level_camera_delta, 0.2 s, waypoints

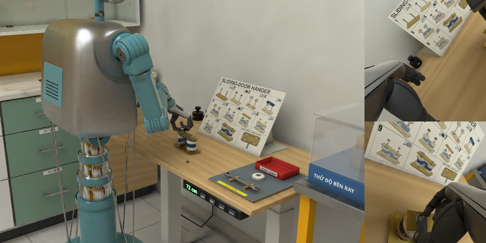R 1 680 1960, 0 100 -1, 100 0 -2, 2, tips 18 33 106, 19 58 108, 6 43 70. L -160 606 2174, 0 100 0, -96 0 -28, 96, tips 15 12 123, 21 -106 124, 4 -106 125. Base. Camera 749, 0 31 95, 100 0 0

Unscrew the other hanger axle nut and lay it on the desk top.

R502500502500476500498t500501500i500498499m500500498 L500500500 B500500500
